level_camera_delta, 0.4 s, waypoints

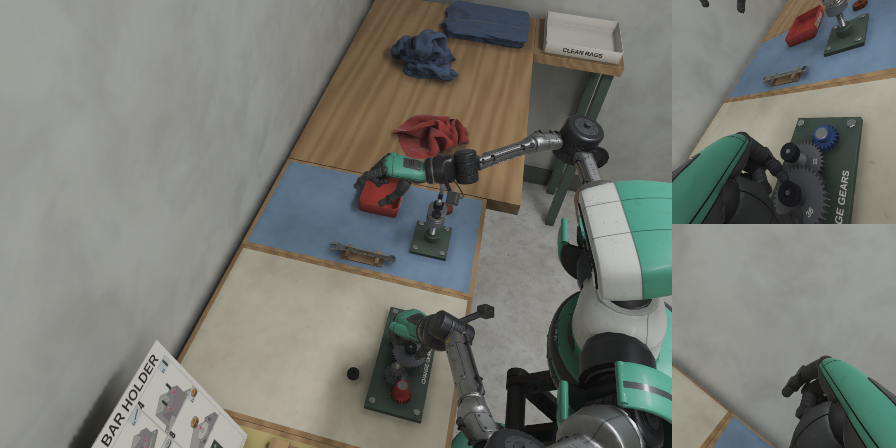R 117 911 1046, -61 79 7, -79 -61 8, 39, tips 15 9 124, 16 84 126, 6 43 74, -10 40 66, -22 40 60. L 205 1070 739, 0 100 0, 48 0 -88, 17, tips 15 -24 124, 15 -70 126, 7 -44 73, -10 -40 63, -21 -39 58. Base. Camera 1142, 3 70 72, 100 -4 0

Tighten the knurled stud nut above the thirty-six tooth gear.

R500500500500500500501t500500500m500501499r500500500l500500500 L500500501500411500499i500501500m499500501r500500503l500500501 B500500500
